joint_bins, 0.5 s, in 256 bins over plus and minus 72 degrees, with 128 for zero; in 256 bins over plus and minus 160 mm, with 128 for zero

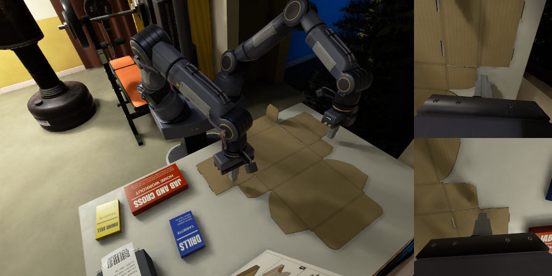R joints -19 46 -6 75 -18 65 20, 557 -107 40, 0 -2 -100, 4 -100 2, 0. L joints 12 41 9 72 -29 68 9, 568 309 31, -1 2 -100, -5 100 2, 0. Torso joints 361. Base. Camera 905 -318 611, -67 26 -69, 44 89 -9

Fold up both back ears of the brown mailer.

132 137 128 115 129 130 124 0 128 130 128 126 128 127 128 0 128 128 128 128
